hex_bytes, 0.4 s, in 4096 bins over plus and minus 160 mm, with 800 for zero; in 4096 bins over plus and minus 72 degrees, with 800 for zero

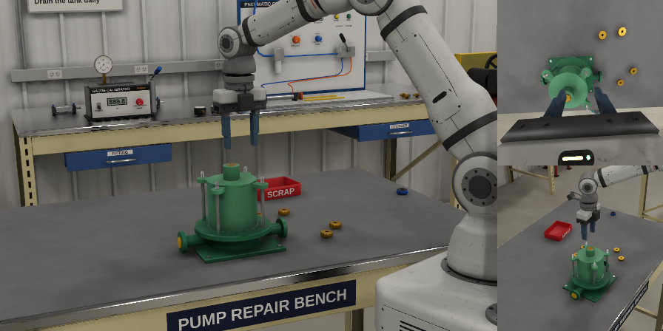R -25 310 1558, 0 100 1, 92 -1 39, 54. Camera 544, -1 23 97, 100 2 0

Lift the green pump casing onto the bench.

6BD665A068017F982E816
